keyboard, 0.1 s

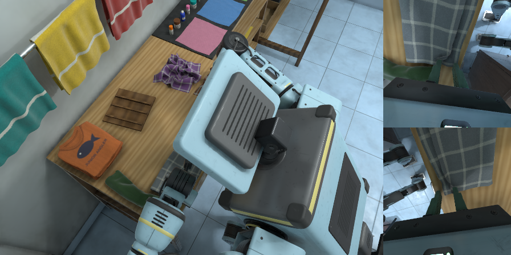R 50 985 456, -10 99 6, -86 -12 50, 28. L -65 985 261, -11 99 6, 85 12 -50, 28. Base. Camera 1811, -1 88 48, 100 2 0

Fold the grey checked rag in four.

R> d1 r8 w2 k1 l1 z3 L> d1 r8 w1 k1 q1 l1 z3
